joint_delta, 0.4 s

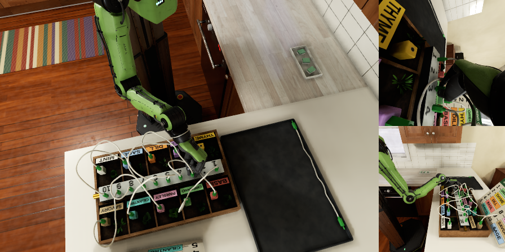R joints 12 16 101 -59 -36, 591 -317 1040, 33 -60 -73, 89 45 5, 0, tips 13 37 123, 16 58 126, 7 45 63, -10 43 56. Torso joints 876. Base. Camera 766 -473 1934, -32 28 -90, 70 72 -2

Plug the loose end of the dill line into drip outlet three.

R495499494502499501t506528487i506469484m500500500r500500500
